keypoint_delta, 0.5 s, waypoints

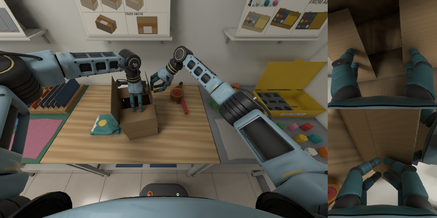R -54 403 468, -63 78 -2, -78 -63 -3, 3, tips 19 -10 131, 19 10 131, -19 10 131, -19 -10 131. L -132 436 406, -1 100 0, 0 0 100, 112, tips 19 66 131, 19 -66 131, -19 -66 131, -19 66 131. Base. Head 0 52. Camera 639, 0 79 62, 100 0 0

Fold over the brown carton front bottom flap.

R519497498489491500497496501t500500500i500500501m500500499r500501500 L499462501500500499501500499t500500500i500500500m500500499r500499500 B500500500 E505505
